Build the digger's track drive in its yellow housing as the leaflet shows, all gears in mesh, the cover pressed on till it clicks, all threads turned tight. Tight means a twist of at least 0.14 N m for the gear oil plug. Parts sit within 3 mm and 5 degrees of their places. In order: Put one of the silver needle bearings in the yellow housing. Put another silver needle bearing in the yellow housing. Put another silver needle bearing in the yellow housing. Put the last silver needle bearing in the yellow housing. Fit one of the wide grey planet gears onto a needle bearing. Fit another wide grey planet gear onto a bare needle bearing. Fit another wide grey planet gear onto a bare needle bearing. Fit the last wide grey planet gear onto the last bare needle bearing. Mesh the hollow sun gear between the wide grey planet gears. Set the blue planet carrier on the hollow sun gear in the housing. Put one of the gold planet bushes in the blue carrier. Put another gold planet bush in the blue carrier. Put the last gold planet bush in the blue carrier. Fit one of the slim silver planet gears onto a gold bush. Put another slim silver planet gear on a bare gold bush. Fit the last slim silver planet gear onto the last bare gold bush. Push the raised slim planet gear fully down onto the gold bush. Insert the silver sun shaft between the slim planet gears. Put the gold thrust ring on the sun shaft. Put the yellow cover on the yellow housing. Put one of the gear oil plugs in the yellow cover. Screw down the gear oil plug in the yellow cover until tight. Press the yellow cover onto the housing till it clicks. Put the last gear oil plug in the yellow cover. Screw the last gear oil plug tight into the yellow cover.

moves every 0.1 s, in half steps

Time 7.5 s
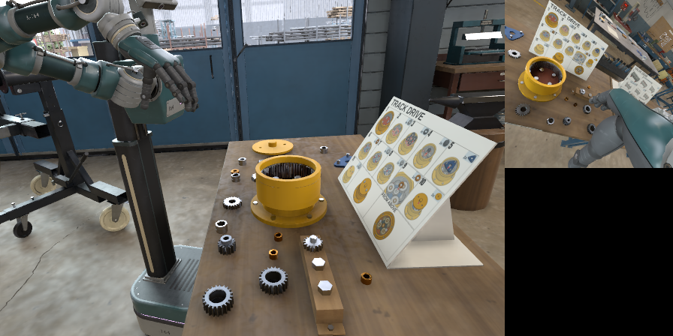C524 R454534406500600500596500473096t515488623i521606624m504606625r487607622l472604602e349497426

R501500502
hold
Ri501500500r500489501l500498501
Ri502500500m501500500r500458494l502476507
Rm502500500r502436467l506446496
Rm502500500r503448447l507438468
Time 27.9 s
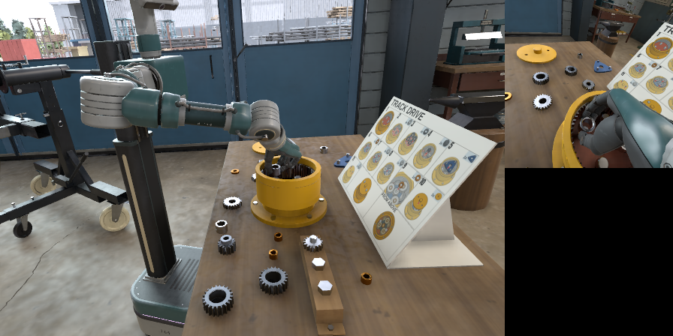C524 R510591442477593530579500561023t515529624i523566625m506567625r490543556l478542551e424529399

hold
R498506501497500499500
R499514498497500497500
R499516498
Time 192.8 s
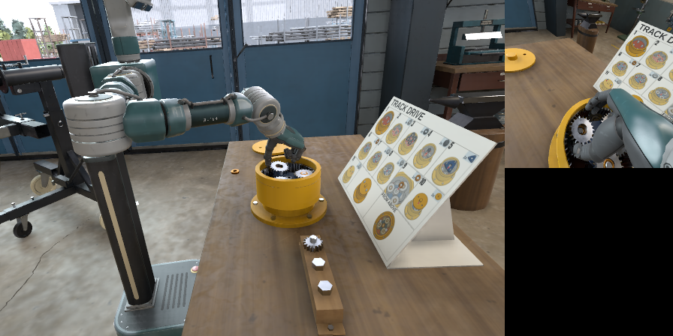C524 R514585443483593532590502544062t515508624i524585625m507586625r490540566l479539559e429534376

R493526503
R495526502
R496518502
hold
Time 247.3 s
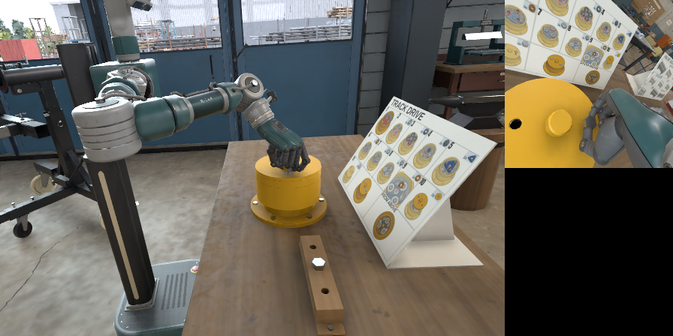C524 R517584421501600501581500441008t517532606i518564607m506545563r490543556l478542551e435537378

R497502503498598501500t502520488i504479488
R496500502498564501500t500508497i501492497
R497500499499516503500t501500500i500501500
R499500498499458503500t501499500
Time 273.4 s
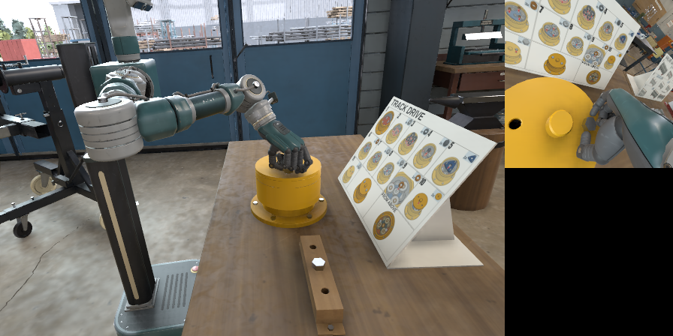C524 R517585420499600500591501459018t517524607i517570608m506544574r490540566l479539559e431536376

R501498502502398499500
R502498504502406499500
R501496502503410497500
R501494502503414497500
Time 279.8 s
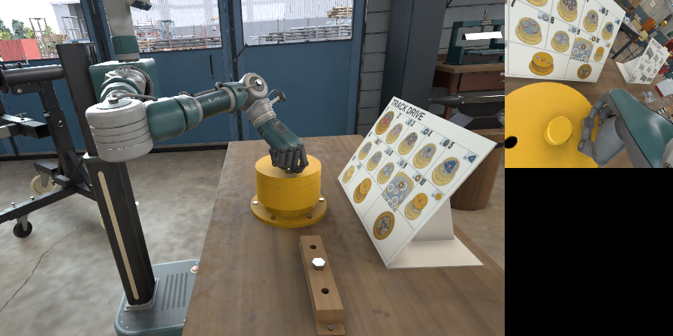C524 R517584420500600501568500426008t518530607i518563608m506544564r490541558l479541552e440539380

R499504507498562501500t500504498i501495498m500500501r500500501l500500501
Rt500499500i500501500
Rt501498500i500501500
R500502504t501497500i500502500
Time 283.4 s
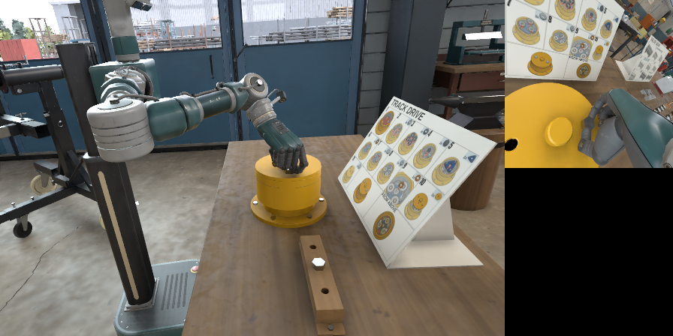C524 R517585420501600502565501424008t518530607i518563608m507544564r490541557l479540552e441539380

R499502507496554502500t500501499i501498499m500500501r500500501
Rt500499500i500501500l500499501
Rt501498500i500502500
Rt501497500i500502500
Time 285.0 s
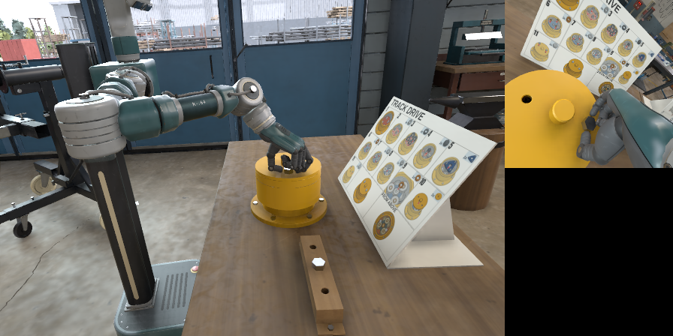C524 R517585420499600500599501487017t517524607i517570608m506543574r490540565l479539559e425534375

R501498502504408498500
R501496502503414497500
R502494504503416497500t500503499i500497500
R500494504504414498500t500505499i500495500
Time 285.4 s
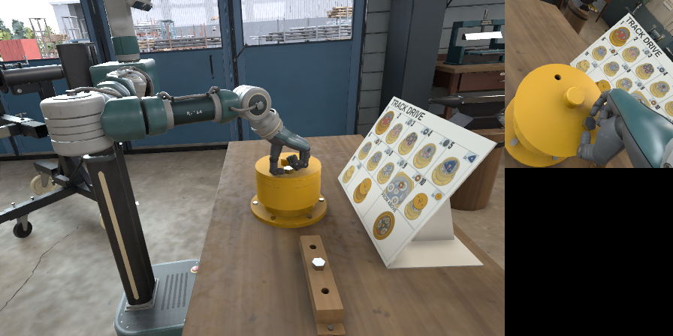C524 R518585420499600500588501548016t517525607i517569608m506543574r490540565l479539559e422533375

R500496504502410499500
R500496504501428497500t500501500i501495500
R500496504502462499500t500497500i501495500
R496498502500506500500t500498500i500497500
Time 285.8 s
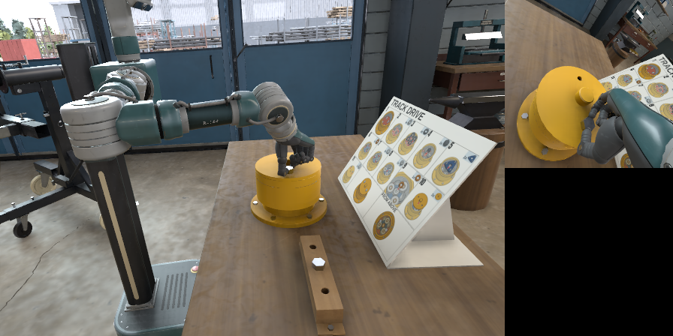C524 R518585420500600501556500583011t517527606i518563608m507543574r490540565l479539559e429536376

R496500500498552501500t501507497i501494497m500500499l500500499
R495502498498580501500t502519492i503485490m500500497r500500497l500500498
R496500500498588501500t503527486i505477483l501500497
R496502502498586501500t503526485i506476482m500500497
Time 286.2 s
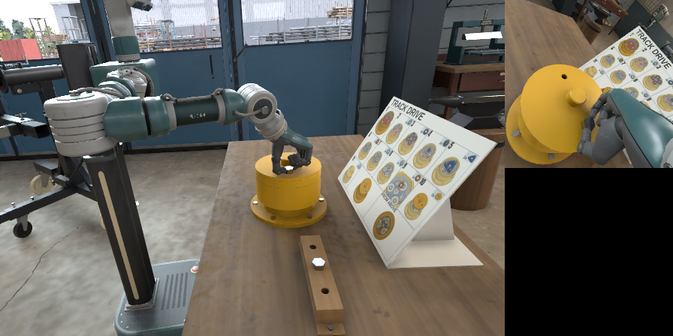C524 R518585420499600500587500549009t519529606i518563608m507543572r490540563l479539557e422533375

R495502502498586501500t502528484i506473481m500500497r500500497l501501498
R495502504498588501500m500500497l500500498
R495502504499592498500m500500497r499500497l500500498
R498504505497600499500i506473480m500500497r499500497l500500498
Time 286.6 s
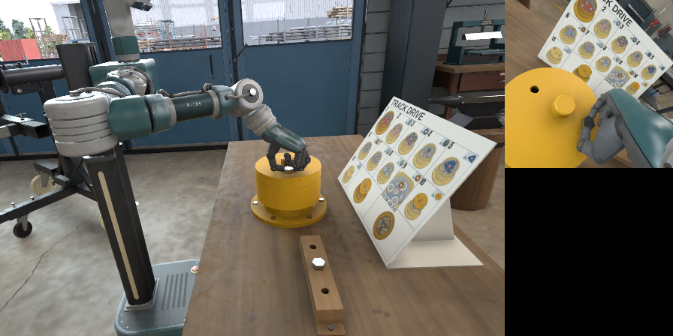C524 R517585420500600501599500489008t520531606i518563608m507543568r490540560l479540555e424534375

R498504505498610501500e581526519
R499504507498616501500t500526484i506473480m500500497r500501497l500501498
R500504509498616501500e609530544
R501502508497588499500t500525484i506474481m500501498l500501498e585524539
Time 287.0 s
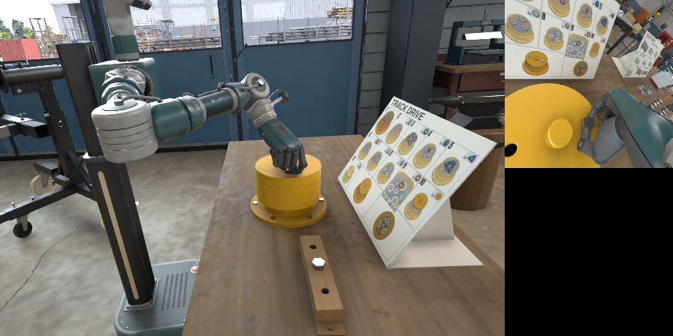C524 R517585420500600501562501421008t520531607i518563608m507544565r490541557l478541552e442540381

R501502508496544502500e544508520
R502502505498512501500t501524485m500501498r500501499l500501499e514502507
Ri506474482
Rt500523486r500502499
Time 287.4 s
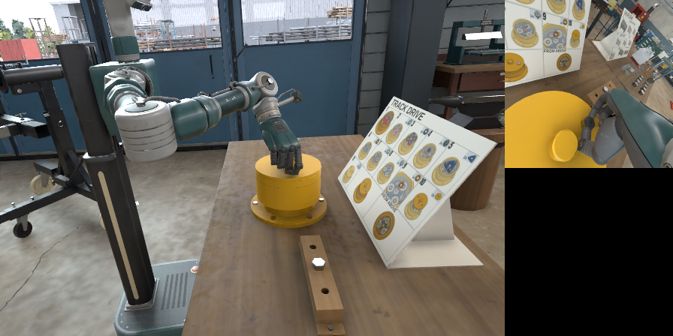C524 R517585420501600500545500411008t519531607i518563608m507545563r490542556l478542551e447541383

Rt500523487i505475483
Rt500511494i503487493r500501500
R502502505500498500500t500499500i500499500r500499500
R504502505500472500500i500501500
R503502501501434502500t500498500i499502500r500499500
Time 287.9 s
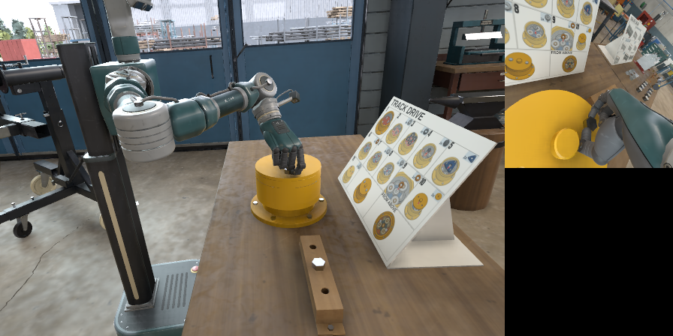C524 R518585421500600500557500418010t519530607i518564609m507545562r490542556l478542551e446540383

R499500498501406502500t500497500i499503500
R497498497502396499500t500496500i499504500
R497498499502396499500t499494501i499506500m500499505r500499504l500500502
R500498500502398499500t498495500i499505499m500498507l501498505
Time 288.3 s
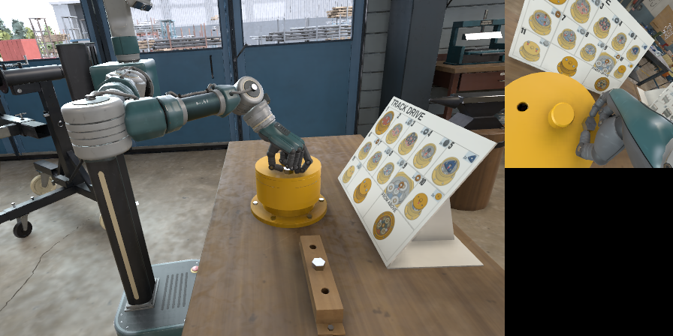C524 R517585420499600500597501476017t518524607i517569608m507544565r490541558l478542552e429535376

R503498501503422497500t498498500m500499509r500499507l500499503
R501498502503460497500t499501499l501498505
Ri500499500m500501505r500500504
Ri500498500l501499504
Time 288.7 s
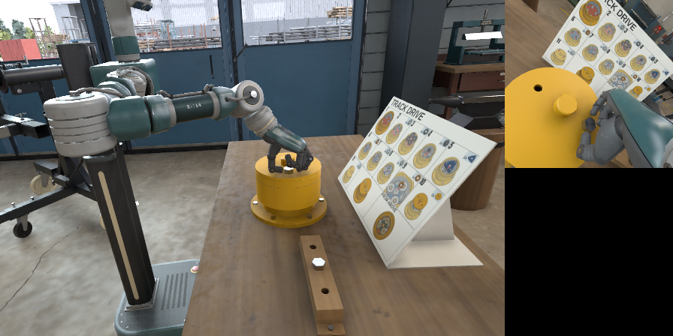C524 R518585420500600500600500503018t517524606i517571608m507544573r490540564l479539558e423533375

R498498501t501505500i501495500r500500503
Rt500511500i501490500
Ri501489500
Rt500502500i501495500
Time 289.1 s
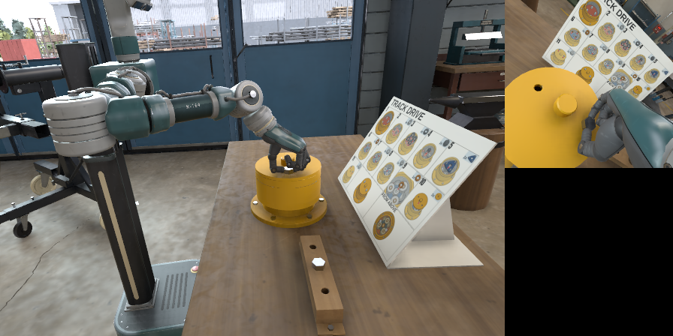C524 R518585420500600501600500503009t517529607i518563609m507544574r490540566l479539559e422533375

Rt500500498i501496498r500500499
Rt501512493i503486491m500500498r500500497l500500498
Rt503523487i505478484m500500497
Rt503527485i505476483m500500497r500500497l501500497
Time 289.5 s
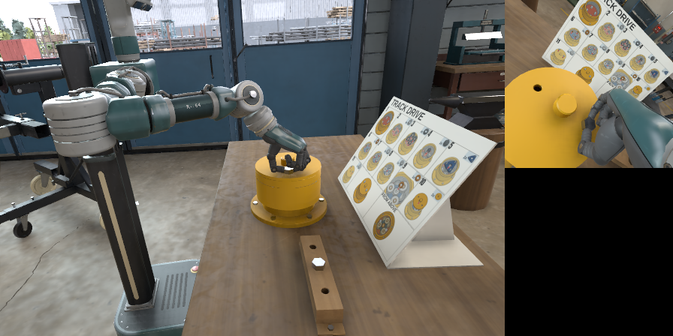C524 R518585420500600501600500503009t517529607i518562608m507544572r490540564l479539558e423533375

R498500501500516500500t503528483i506473481m500500497r500500497
R496500502500544500500i506473480m500500497l501501498
R496500502498564501500t504528482m500500497r500500497l500500498
R497502503498572501500m500500497l500500498
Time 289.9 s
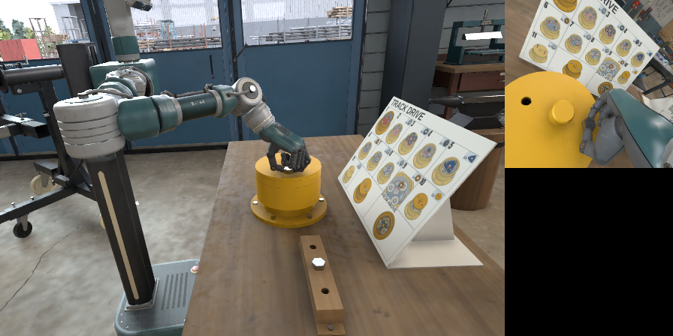C524 R518585420500600501596500471008t516530607i518562608m507544568r491540561l479540555e426535375

R497502503498574501500m500500497r500500497l500500498
R497502503498574501500
R497502503498560501500i506472479m500500497r499501497l500501498e550514515
R498502501498532501500
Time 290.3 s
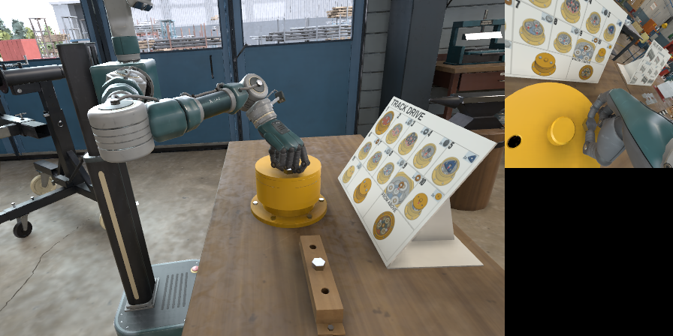C524 R518585421501600500574500433008t510531607i519563609m507544565r490541558l479540553e437538379

hold
Rt512527481i506471478m500501498r500501499l500501499
hold
Rt507515493i502483491m500501500
Rt499500500i500499500m500499501r500499500l500499501
Rt500499500i500501500
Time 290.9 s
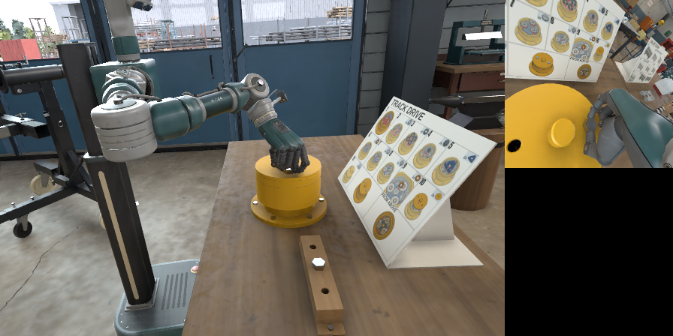C524 R518585421501600500574500432008t509530608i519563609m507544563r490541557l478541552e439538379

Rt500498500i500502500
R496502500500502500500t501498500i500503500
Rt500497500i500504500
Rt502492499i499509499m500500504r500499502l501500502
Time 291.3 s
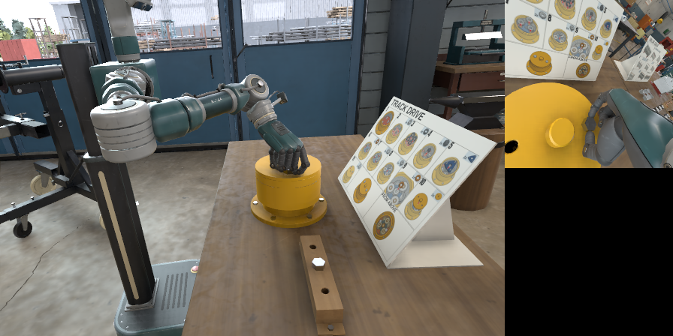C524 R517585420500600500573500431013t510527607i519566609m507544564r490540557l478540552e439538379

Rt504494499i498509499m500500506r500501505l500500502
Rt506496499i498508498m500500506r500500505l501499505
Ri499501500m500500506l500500503
Ri500498500m499500505r500500502l500500503
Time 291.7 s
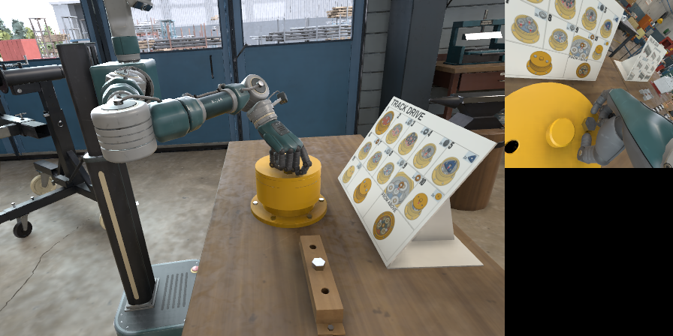C524 R517585420500600500573500431022t515522606i517574608m507544572r490540562l478540557e439539379

Rt501501500i500497500r500500502l500500502
R497486503t500494501i499504500r500500502
R497466503r500500502
R499444507500496500500t500495500r500500502l500500501
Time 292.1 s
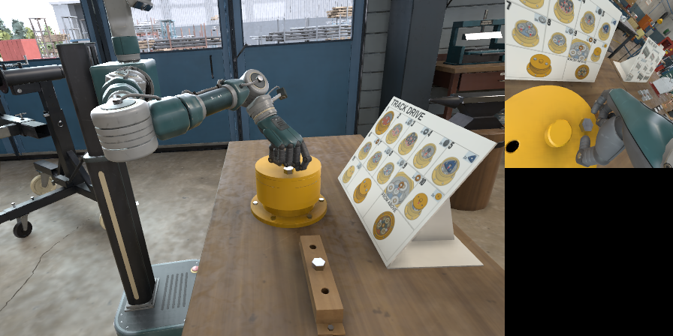C524 R517581421500600500573500432028t516517607i516577608m506544574r490540564l478540558e439538379

R498426516500488500500
R500430535500482500500
R500454561500478500500l501499501
R503486566501480502500
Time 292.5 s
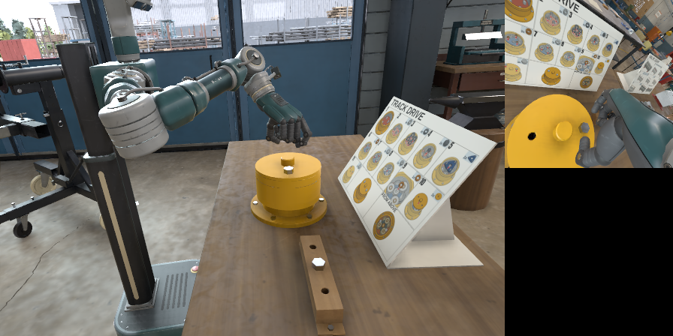C524 R518569429500600500581500442029t516516607i516577608m506544574r490540566l479539560e443537381

R502510554500484500500
R501518532500490500500
R497512514
hold
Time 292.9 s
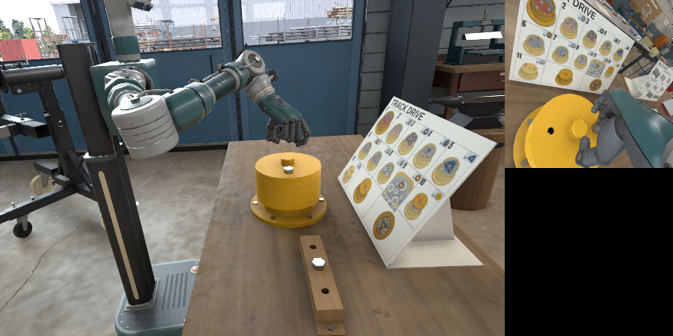C524 R518572435500600500584500446029t516516607i516577608m506544574r490540566l479539560e447538383

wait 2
Rt500500501i500501502m500500501
Rt501496508i500507510m500501512
Rt502487515i502518516m499513534
Rt499477515i504524513m499544547
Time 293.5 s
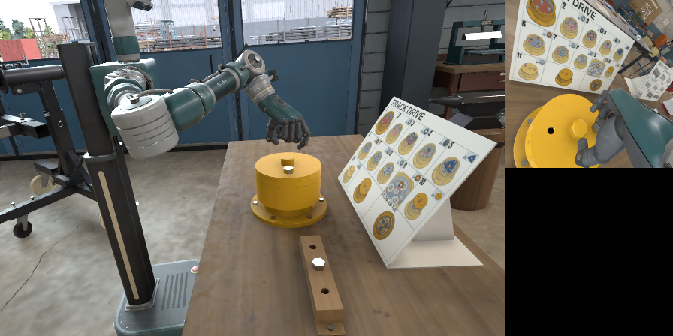C524 R518572435500600500584500446038t517512615i516586618m506544588r490540566l479539560e447538383

Rt499477509i507519506m501558538
Ri506509501m502548517
Rt499493499i504503500m502526502
hold
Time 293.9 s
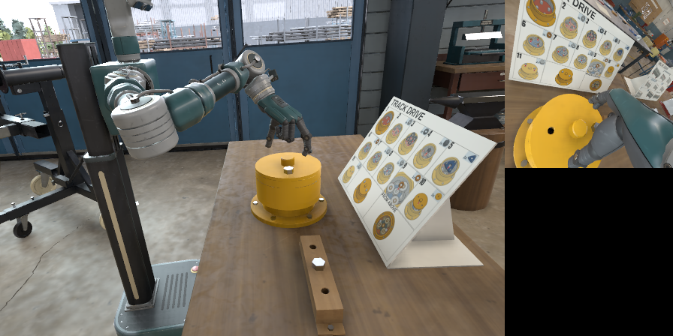C524 R518572435500600500584500446096t516489623i523606624m506603626r490540566l479539560e447538383

hold
hold
hold
R498502501t500507501i500498501m500498500
R498506501t500513501i500492501m500492500
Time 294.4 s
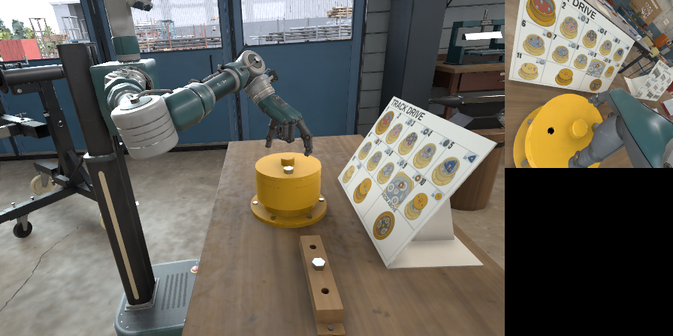C524 R518573435500600500584500446096t515492624i524605625m507605625r490540566l479539560e447538383

R498508501t500516501i500489501m500488500e494494496
R499508503t500514500i500488500m500488500
R497508503t500513500i500489500m500488500
R497510503t500513500i500488500m500488500
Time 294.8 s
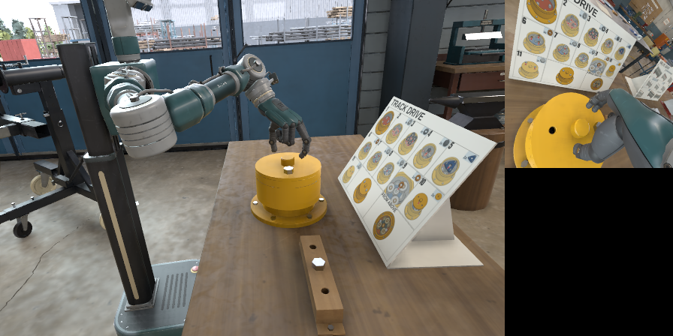C524 R518575435500600500585500447065t515510624i523589625m507590625r490540566l479539560e447538383

R498508501t500508500i500488500m500488500
R498508501t500501500i500494500m500493500
R498508501t500514498i500496500m500495499r500500499l500500499
R499510503t499500500m500498500r500500501l500501500
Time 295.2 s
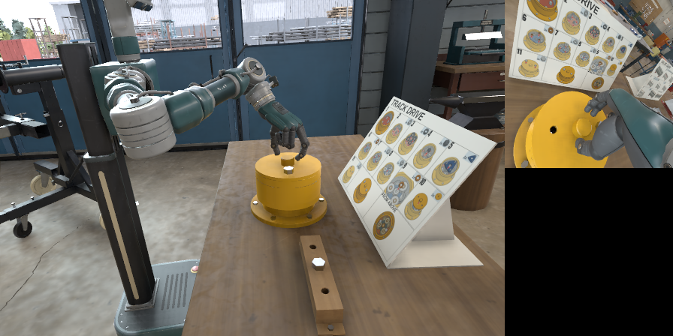C524 R519577435500600500585500447045t515520624i523580625m507580625r490540565l479539559e446538382

R498510501t500506500i500495500m500496500r499500500
R498508501t502521495i499485498m499486497r500500498l500501498
R496508502t500501500i500498500m500499500r499500500l500499500
R497508503t500493501m500502501r500500501l500499500
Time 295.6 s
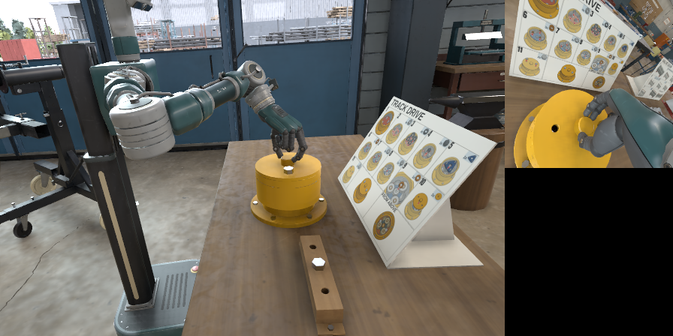C524 R518578435500600500585500447033t515525623i523572625m506573624r490540565l479539559e446539382

R500510500t500488501i501507501
R501508502t500492501i501503500
R498504501t500498500
R497502503
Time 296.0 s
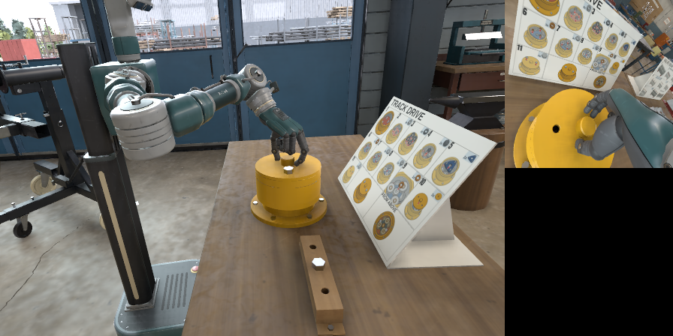C524 R519580435500600500585500447046t515516624i524577625m506577625r490540566l478539559e446539382

Ri500499500
hold
Rt500503500i500497500m500497500
Rt500509500i500492500m500491500
Rt500506500i500494500m500494500
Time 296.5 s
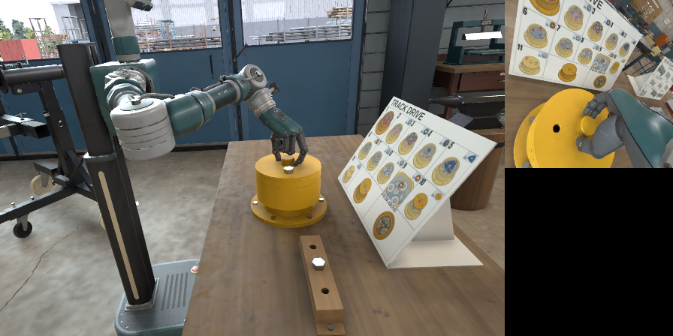C524 R519580435500600500585500447035t515521624i524572625m506572626r490540566l478539559e446539382

Rt501513498i499493499m500494498r500500499l501501499
Rt503530490i498486496m499486494r500500497l501501498
Rt505546478i497477492m499477490l501500497
Rt506547475i497477491m499476489r500500497l500500497
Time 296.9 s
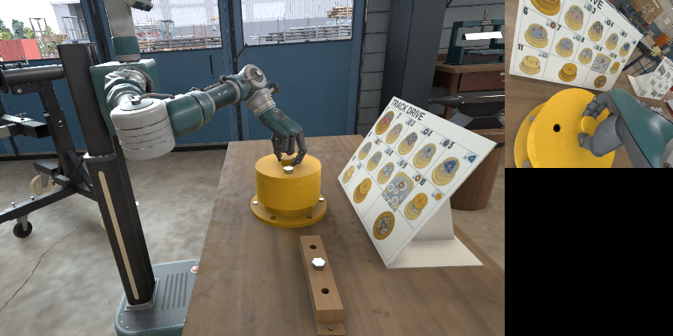C524 R518581435500600501585500447027t516526624i524567625m506569624r490540564l479539557e446539382

R498494501t506547475i497476491m499475489r500500497
R498490501i497476491m499474489r500500497l501500498
R499486498r500500497l501501498
R499482498t506545477i496478492m504477490r500500497l501501498
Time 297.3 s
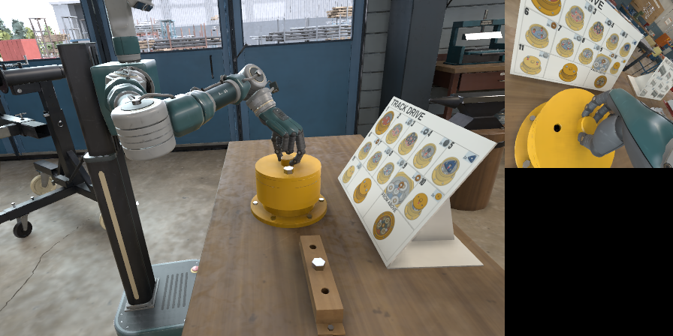C524 R519580435499600501585501447024t515527624i525565624m499566624r490540560l479540554e446539382

R497478499t505542480i496481493m506481491l500500498
R498476501t504537483i496483494m505483492r500501497l500500498
R499472503t502532487i497486495m501485493
R499470503t501525491i497489497m501488495
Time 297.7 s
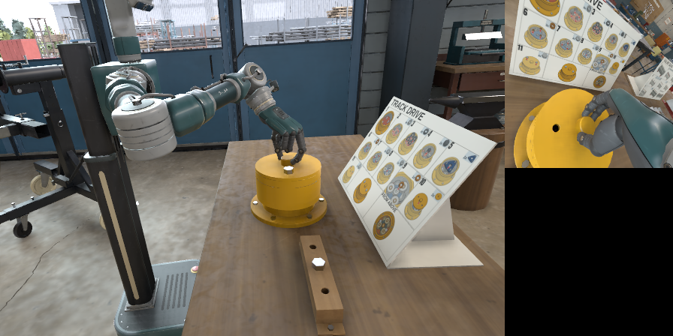C524 R518579435499600500585501447026t516526624i525567625m504569625r490541557l479540552e446539382

R498472501t501522493i498491497m501490496r500501499l500501499
Rt501519494i498492498m501490496
Rt498488505i501506503m501503503r500499509l500499508
Rt498483506i501507503m501506504
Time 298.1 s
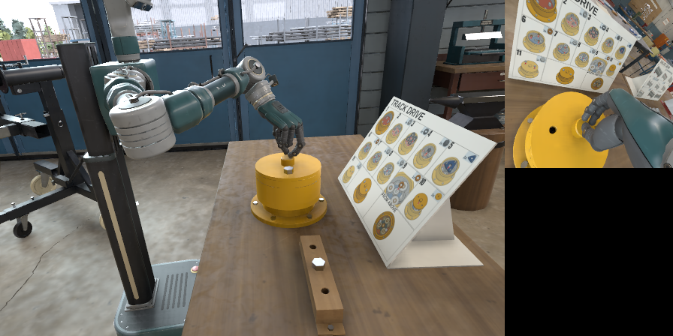C524 R519576435500600500584500446009t516538622i523562625m506562624r490540561l479540555e446538382

hold
Rr500500502l500500502
R497502503
R497502503
hold
R499498503m500502501
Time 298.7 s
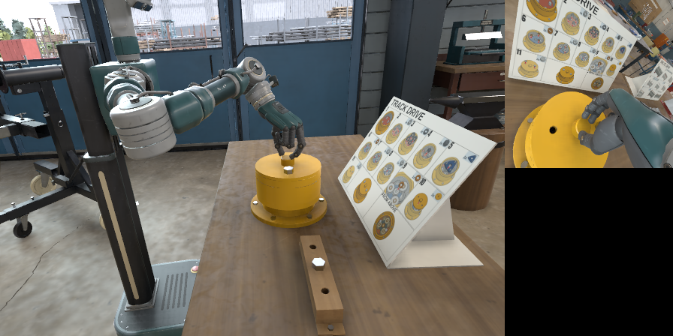C524 R518576435500600500584500446021t515529624i524565625m506564625r490540566l478539560e446538382

hold
hold
R496500502
hold
hold
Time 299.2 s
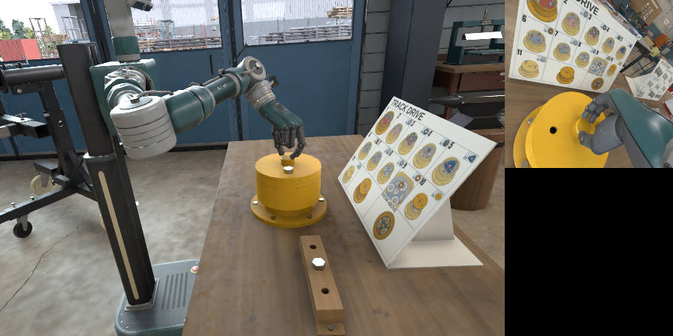C524 R519576435500600500584500447021t515529624i524565625m506565625r490540566l478539560e446538382

R497496493500496500500
R497488477500492500500
R494486461499484498500
R493492453499478498500m500499499
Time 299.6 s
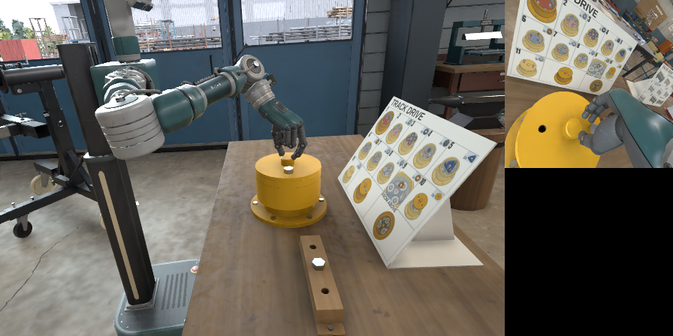C524 R518574429500600500589500454022t515529624i524565625m506566626r490540566l478539560e441537380

R494498450500476500500
R495500454500480500500
R497500469500486500500
hold
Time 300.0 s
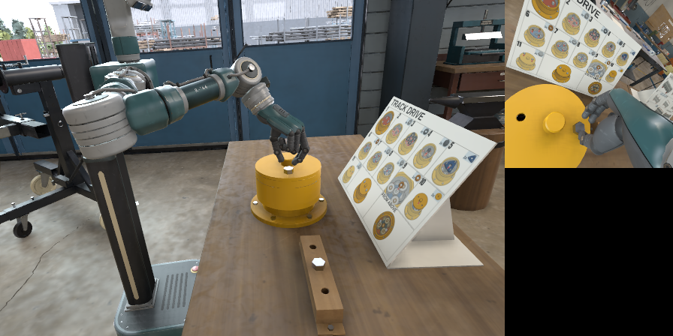C524 R518575420500600500594500465021t515529624i524565625m506565625r490540566l478539560e430535376

R497498499
hold
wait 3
R500498500
hold
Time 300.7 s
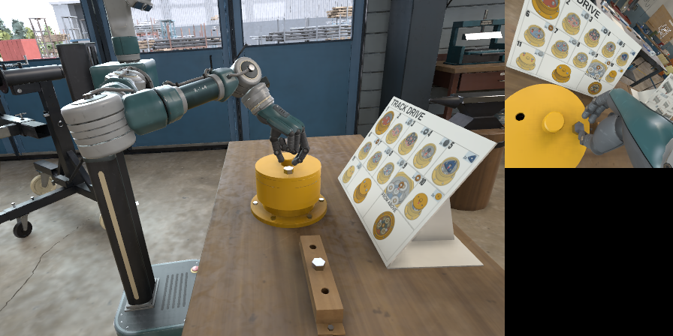C524 R518574420500600500594500465021t515529624i524565625m506565625r490540566l478539560e430535376

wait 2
Rt500498501i500503501m500499500
Rt500489503i499513503m499491494
Rt499475502i497528502m499482476
Rt500466499i494534498m500479462
